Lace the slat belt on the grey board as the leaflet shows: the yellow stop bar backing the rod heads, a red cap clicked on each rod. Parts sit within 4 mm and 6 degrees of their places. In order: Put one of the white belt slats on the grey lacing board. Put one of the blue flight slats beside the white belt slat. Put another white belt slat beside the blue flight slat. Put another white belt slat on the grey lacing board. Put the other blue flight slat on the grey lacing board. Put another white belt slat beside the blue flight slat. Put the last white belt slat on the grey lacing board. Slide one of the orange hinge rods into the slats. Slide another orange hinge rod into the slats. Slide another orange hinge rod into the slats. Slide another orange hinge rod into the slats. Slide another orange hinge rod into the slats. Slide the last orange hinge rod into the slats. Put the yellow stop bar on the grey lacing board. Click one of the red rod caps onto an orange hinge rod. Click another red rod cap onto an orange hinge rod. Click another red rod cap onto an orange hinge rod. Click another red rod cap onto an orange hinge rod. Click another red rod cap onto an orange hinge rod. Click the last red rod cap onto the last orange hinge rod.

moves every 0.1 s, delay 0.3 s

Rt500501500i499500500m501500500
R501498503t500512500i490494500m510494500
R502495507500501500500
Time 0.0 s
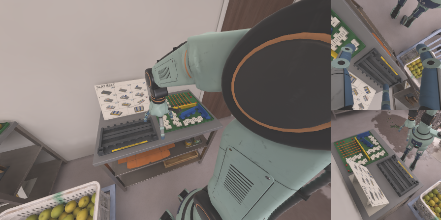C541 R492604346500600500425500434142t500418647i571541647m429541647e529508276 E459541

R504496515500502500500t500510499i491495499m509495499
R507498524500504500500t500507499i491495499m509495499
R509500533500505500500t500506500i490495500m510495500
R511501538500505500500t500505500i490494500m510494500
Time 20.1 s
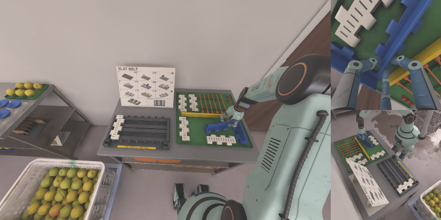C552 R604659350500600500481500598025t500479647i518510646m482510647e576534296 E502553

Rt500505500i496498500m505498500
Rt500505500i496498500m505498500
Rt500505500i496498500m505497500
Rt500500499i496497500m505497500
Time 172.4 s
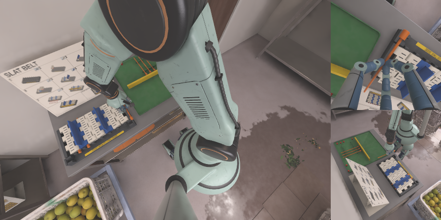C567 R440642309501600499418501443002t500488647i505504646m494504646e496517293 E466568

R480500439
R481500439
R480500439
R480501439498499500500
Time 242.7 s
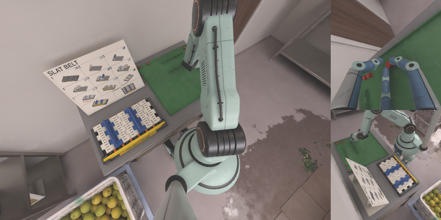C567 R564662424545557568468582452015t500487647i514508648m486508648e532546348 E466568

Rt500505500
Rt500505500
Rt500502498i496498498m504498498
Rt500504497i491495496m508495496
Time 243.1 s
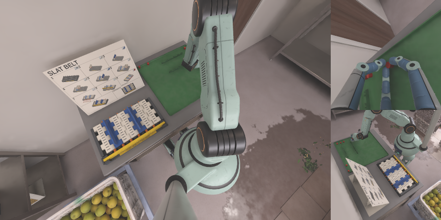C567 R564662424545557568468582452012t500493647i515508647m485509646e532546348 E466568

Rt500506495i486493493m513492493
Rt500507496m513493493
hold
Rt500505497m513496494
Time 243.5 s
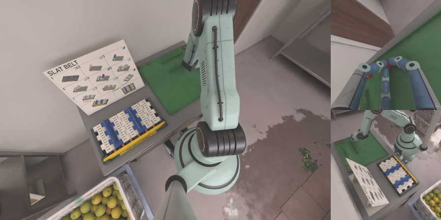C567 R564662424545557568468582452006t500496644i514506646m487506645e532546348 E466568

hold
hold
R497489498499500499500
R492479494497499499500
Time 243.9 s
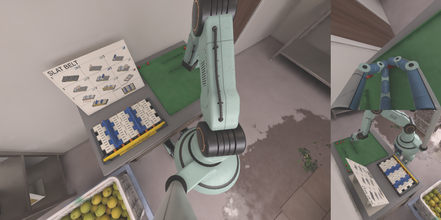C567 R564662424545557568468582452005t500497644i513505646m487506645e532546348 E466568

R477481484493498498500i487496493
R462490474489497496500
R453496468486496496500
R450499466484495496500
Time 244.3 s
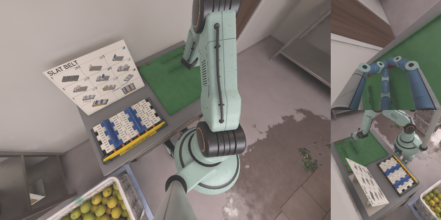C567 R559656421545560566470580448005t500497644i513505646m487506645e529540343 E466568

R450500466484495496500
R449500465484495497500
R449500466484495497500
R449500465484494497500m514496493
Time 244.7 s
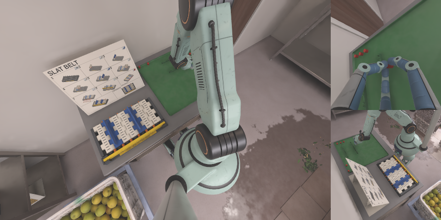C567 R538655406545570555479568430005t500497644i513505645m487506645e518533335 E466568

R450500466484494498500
R450500466484494498500
R449500465483494499500
R449501465483494499500
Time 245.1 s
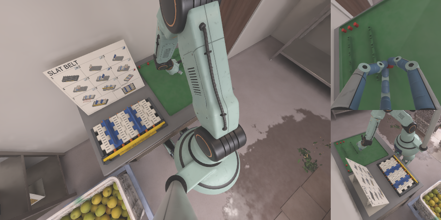C567 R514655389544580540490549413005t500497644i513505645m487506645e508530327 E466568

R449501465484493499500t500504498
R450500466484493500500
R450500466484493500500
R449501465484493500500
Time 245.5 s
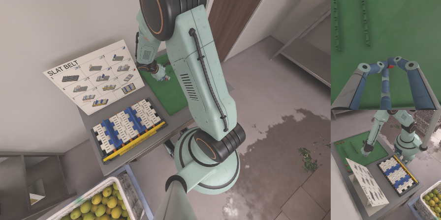C567 R495655376543586527499531405005t500497644i513505645m487506645e500530321 E466568

R450501465484493501500i486497494m514496493
R449500465484493502500
R449501465484493502500
R450501466485493502500
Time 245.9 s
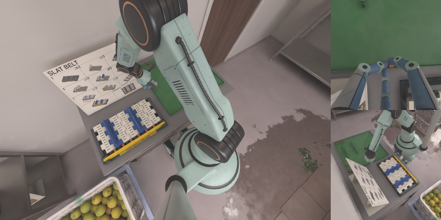C567 R473655360541590512509509401005t500497644i513505645m487506645e491533317 E466568

R450501466485492502500
R451501466485492503500
R450501465484493503500
R450501465484493504500
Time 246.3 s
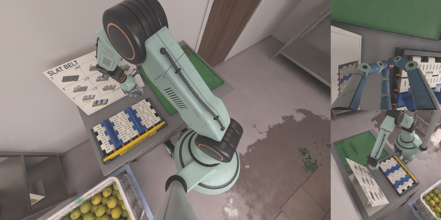C567 R451655345538592496521487403005t500497644i513506646m487506645e481540313 E466568

R450501465485493504500i486497493
R451501466486493504500
R450502465485493505500
R450502465485493506500m514497493
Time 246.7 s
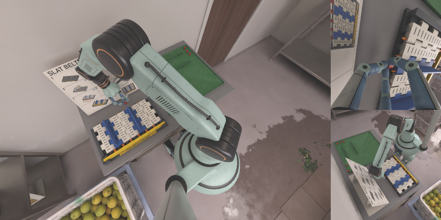C567 R429655330536591480532468411005t500497644i513506646m487506645e472550310 E466568

R452502467485493506500
R456503469487494505500
R470510478491496504500t500503498
R485516489495498502500
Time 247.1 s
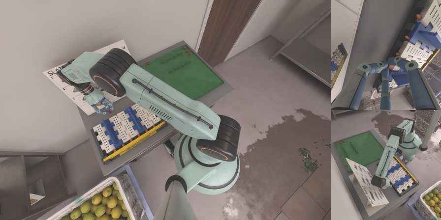C567 R408655315532588464544453424005t500497644i513506646m487506645e461567306 E466568

R494513496497499501500
R497507498
hold
Rm515496493
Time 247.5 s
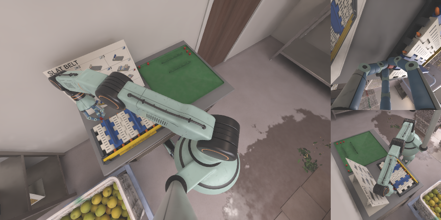C567 R399660308531585458549448430005t500497644i513506646m487506645e457583304 E466568

hold
hold
R500500499498501503500i485497493
R501499498496502506500m515496492
R502498498495502506500
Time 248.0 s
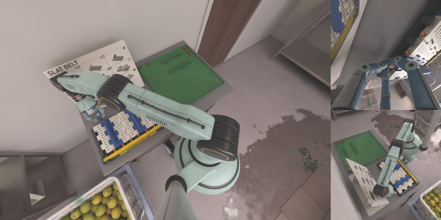C567 R399660308531585458549448431005t500497644i513506646m487506646e457583304 E466568

R502499498496501505500
R502500497498501503500
R503499495
R504499494t500502499
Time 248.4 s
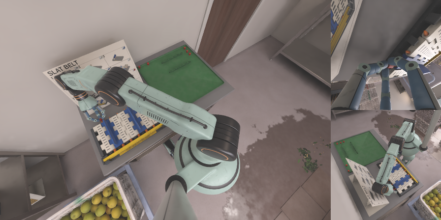C567 R399660307523585452552447433005t500497644i513506646m487506645e459576306 E466568

R504500493
R504500494
R504500495
R503500496
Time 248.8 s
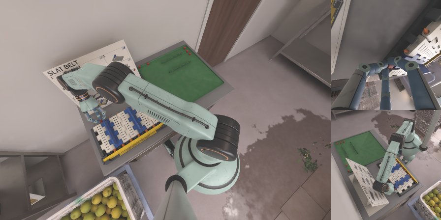C567 R401660304522584451552448433005t500497644i513506646m487506645e460571305 E466568

hold
hold
R501501498
R501501499
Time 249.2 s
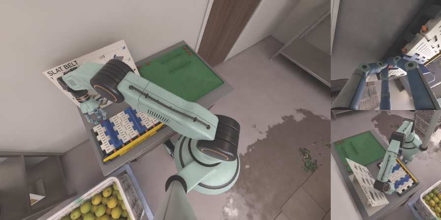C567 R401660303522585451552448433005t500496644i513504645m487505645e461569305 E466568

R500501501
R498501503
R497501506
R497501507
Ri485497492
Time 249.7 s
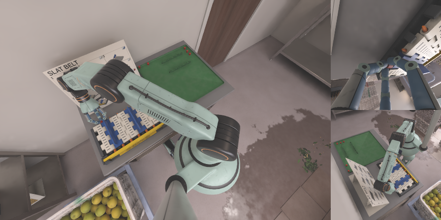C567 R401660304522584451552448433005t500496644i513505646m487505645e460570305 E466568

Rt500504498i488493493m512493494
R499500502t500504498i488493493
Rt500503498m513493493
Ri487494493
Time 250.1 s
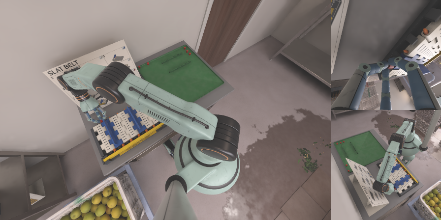C567 R400660305522584451552447433004t500500643i513507646m486507646e460572306 E466568

R501500499
R502500497
Rt500502499m514494493
Ri487495493m514496493
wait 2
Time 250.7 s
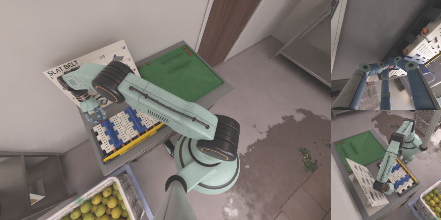C567 R401660304522584451552448433004t500499643i513506646m487506646e460571305 E466568

Rt500502499i491497495m510497495
Rt500501500i497499499m503499499
Rt500499500i501501500m499501500
R500499501t500496500i503502500m497502500
R500494501t500492501i504503500m496502500
R500488501t500482502i508505500m492505500
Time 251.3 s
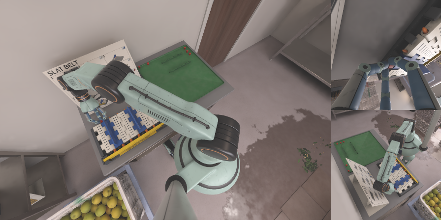C567 R401660304522584451552448433006t500499643i514507646m485507646e460571305 E466568

R501486501t500485503i505504501m495504501
R502487502t500490502i501501500m500502500
R502492502t500496501
R501497500t500498501m502499500
